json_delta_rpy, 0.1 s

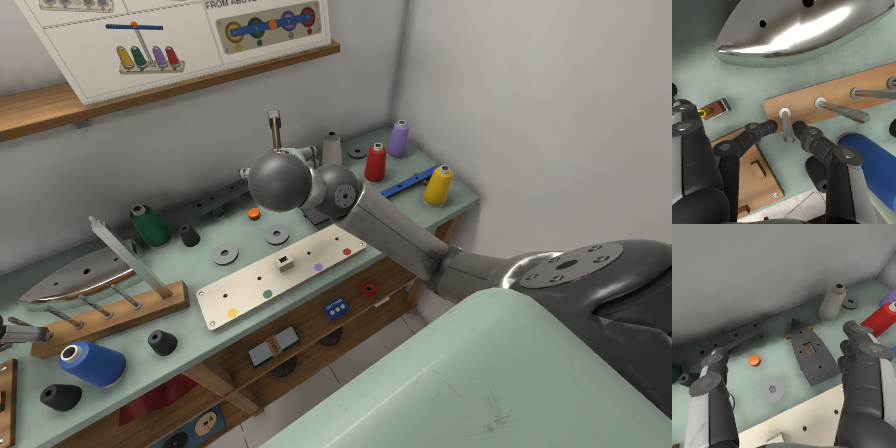R 569 -198 188, 76 -29 -58, -34 -94 1, 126, tips 0 -75 145, 23 74 147, 0 74 147, -23 74 147. L 544 309 63, 22 -13 -97, -50 -87 1, 16, tips 0 18 144, 23 -98 133, 0 -15 145, -23 -98 133. Base. Camera 119 -40 588, 53 -34 -78, -54 -84 0

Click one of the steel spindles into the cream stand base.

{"left": {"position": {"x": 2.6, "y": -1.6, "z": -2.6}, "grip": 0.16, "thumb": {"thumb_x": 0.0, "thumb_y": 2.1, "thumb_z": 0.5}, "index": {"index_x": 0.0, "index_y": 0.7, "index_z": 1.0}, "middle": {"middle_x": 0.0, "middle_y": -2.0, "middle_z": 1.1}, "ring": {"ring_x": 0.0, "ring_y": 0.7, "ring_z": 1.0}}}
